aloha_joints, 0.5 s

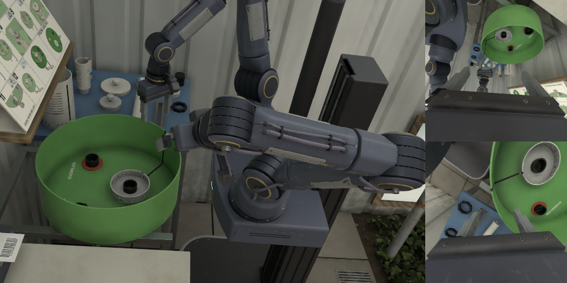R joints -41 21 -24 118 -14 50 77, 364 -124 956, 0 1 -100, 76 65 1, 74. L joints -36 -33 -35 106 1 85 -68, 274 272 1182, 26 -63 -73, 93 38 0, 110. Torso joints 505. Base. Camera 307 965 1749, -9 -77 -63, -99 1 13
[-0.624, -0.579, -0.610, 1.856, 0.020, 1.486, -1.184, 1.00, -0.713, 0.361, -0.419, 2.063, -0.243, 0.865, 1.339, 0.67, 0.505, 0.000, 0.000, 0.000]

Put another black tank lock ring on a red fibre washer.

[-0.624, -0.579, -0.609, 1.856, 0.019, 1.485, -1.183, 1.00, -0.512, 0.203, -0.500, 2.346, -0.418, 0.663, 0.921, 0.67, 0.505, 0.000, 0.000, 0.000]
